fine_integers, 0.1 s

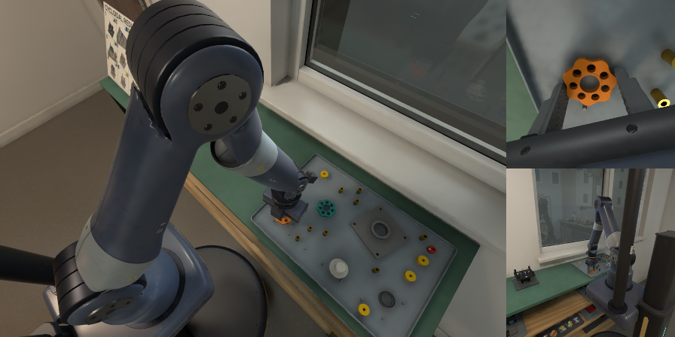R 420 -89 18, 0 0 -100, 14 -99 0, 56. Base. Camera 219 -229 691, 32 40 -86, 70 -71 -7
41997,-8941,1794,31319,2205,-59,5599,0,0,0

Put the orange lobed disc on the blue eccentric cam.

42165,-8450,3942,31319,2205,-59,4609,10,-14,2
